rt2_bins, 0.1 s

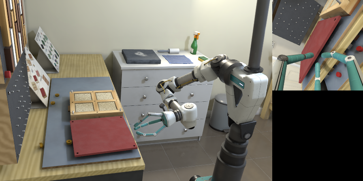R 583 -38 46, 97 5 -25, -25 -1 -97, 25, tips 0 -19 199, 16 10 199, -17 10 199. Base. Camera 907 1024 784, -25 -87 -43, -97 24 7

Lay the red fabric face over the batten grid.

0 130 128 126 128 128 128 218 128 128 128 128 128 128 128 128 128 128 128 128
